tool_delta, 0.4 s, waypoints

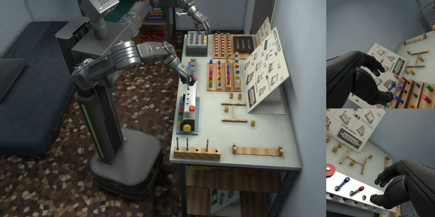R 47 960 1077, 6 100 -3, 92 -7 -39, 22, tips 13 23 105, 20 56 106, 6 59 105, -9 34 53, -18 33 48. L 154 898 1402, 23 94 -25, -64 34 69, 41, tips 12 -13 104, 20 -66 105, 5 -66 105, -8 -34 55, -18 -33 50. Base. Camera 1190, -5 72 69, 100 7 0

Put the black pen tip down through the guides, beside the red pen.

R367524523503503441501t500499500i500502500m499498500r500500502l500500501 L501499500500500500500t500500500i501500500m500500500r500500500l500500500 B500500500
